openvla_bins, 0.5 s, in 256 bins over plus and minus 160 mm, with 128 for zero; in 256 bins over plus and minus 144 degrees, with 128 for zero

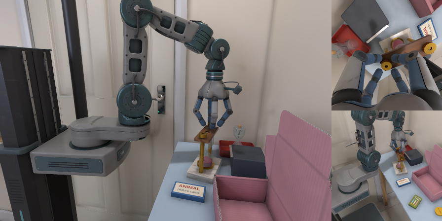R 174 44 730, 0 97 25, -99 -3 11, 39, tips 0 -29 158, 29 0 158, 0 29 158, -29 0 157. Base. Camera 406, 0 -97 -26

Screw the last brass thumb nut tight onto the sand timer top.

128 128 128 128 114 124 63 128 128 128 128 128 128 128 128 128 128 128 128 128 128 128
